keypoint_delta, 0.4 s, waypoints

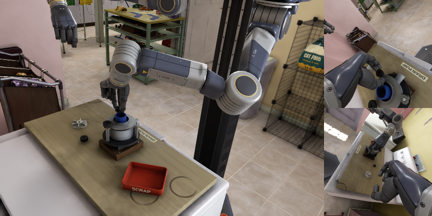R -311 294 926, 0 100 0, 53 0 -85, 16, tips 17 25 107, 17 68 108, 6 43 74, -10 40 66, -22 39 60. L -108 421 728, 0 100 0, 41 0 -91, 27, tips 15 -26 125, 24 -68 125, 6 -68 125, -10 -40 63, -21 -39 59. Base. Camera 567, 4 49 87, 100 -7 0

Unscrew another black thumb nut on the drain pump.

R500500500t500499500i500500500m500500500r499500500l501500500 L498503501459501498544501504t500500500i500499500m500500500r500500503l500500500 B500500500
